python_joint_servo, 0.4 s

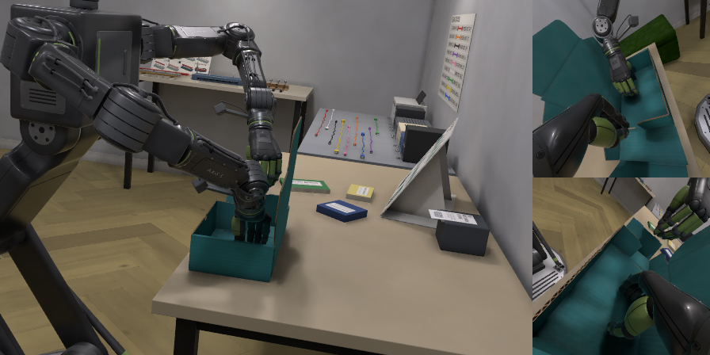R joints 75 29 -107 82 115 -41 -63, 447 -42 777, 0 0 -100, -13 99 0, 59, tips 15 10 125, 21 86 125, 4 81 125, -12 83 122, -28 85 109. L joints 100 55 -124 117 83 -27 2, 413 145 880, 0 -1 -100, -49 87 -1, 0, tips 15 -41 124, 21 -51 126, 5 -49 125, -13 -51 122, -28 -53 109. Torso joints 419. Base. Camera 764 -1269 1293, -22 94 -26, 96 25 11
right.servo_j([1.313, 0.509, -1.859, 1.437, 2.015, -0.712, -1.096])
right.gripper.move(0.059)
right.move_thumb(0.015, 0.010, 0.125)
right.move_index(0.021, 0.086, 0.125)
right.move_middle(0.004, 0.081, 0.125)
right.move_ring(-0.012, 0.083, 0.122)
right.move_little(-0.028, 0.085, 0.109)
left.servo_j([1.752, 0.957, -2.165, 2.046, 1.443, -0.471, 0.033])
left.gripper.move(0.000)
left.move_thumb(0.015, -0.041, 0.124)
left.move_index(0.021, -0.051, 0.126)
left.move_middle(0.005, -0.049, 0.125)
left.move_ring(-0.013, -0.051, 0.122)
left.move_little(-0.028, -0.053, 0.109)
torso.move(0.419)
base.move(0.000, 0.000, 0.000)

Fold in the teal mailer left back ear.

right.servo_j([1.301, 0.503, -1.866, 1.418, 2.012, -0.713, -1.104])
right.gripper.move(0.041)
right.move_thumb(0.016, 0.027, 0.123)
right.move_index(0.021, 0.078, 0.125)
right.move_middle(0.004, 0.078, 0.125)
right.move_ring(-0.012, 0.083, 0.121)
right.move_little(-0.028, 0.086, 0.109)
left.servo_j([1.549, 1.148, -1.973, 1.779, 2.133, -0.505, -0.826])
left.move_thumb(0.015, -0.043, 0.123)
left.move_index(0.021, -0.049, 0.125)
left.move_middle(0.005, -0.049, 0.124)
left.move_ring(-0.013, -0.052, 0.122)
left.move_little(-0.028, -0.054, 0.109)
torso.move(0.417)
